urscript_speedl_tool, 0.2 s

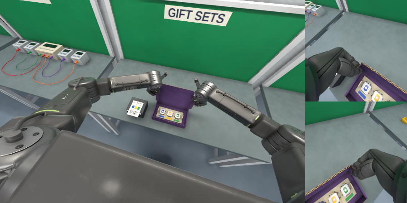R 251 576 375, -40 88 25, 91 36 19, 0, tips 13 31 104, 18 44 106, 3 44 105, -11 41 103, -23 40 92. L 33 576 442, 47 88 0, 67 -35 -66, 0, tips 13 -31 105, 18 -44 106, 3 -43 106, -10 -41 103, -23 -40 92. Base. Head 17 57. Camera 744, 0 84 54, 100 0 0

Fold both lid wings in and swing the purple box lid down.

speedl(in_tool([-0.051, -0.028, 0.016, 0.19, 0.72, 0.41]), a=5) # right
rq_move(255) # right
set_thumb([0.000, 0.000, 0.000]) # right
set_index([0.000, 0.000, 0.000]) # right
set_middle([0.000, 0.000, 0.000]) # right
set_ring([0.000, 0.000, 0.000]) # right
set_little([0.000, 0.000, 0.000]) # right
speedl(in_tool([-0.053, 0.030, 0.009, -0.21, 0.72, -0.43]), a=5) # left
rq_move(255) # left
set_thumb([0.000, 0.000, 0.000]) # left
set_index([0.000, 0.000, 0.000]) # left
set_middle([0.000, 0.000, 0.000]) # left
set_ring([0.000, 0.000, 0.000]) # left
set_little([0.000, 0.000, 0.000]) # left
set_base([0.000, 0.000, 0.00])
set_head([0.00, 0.00])
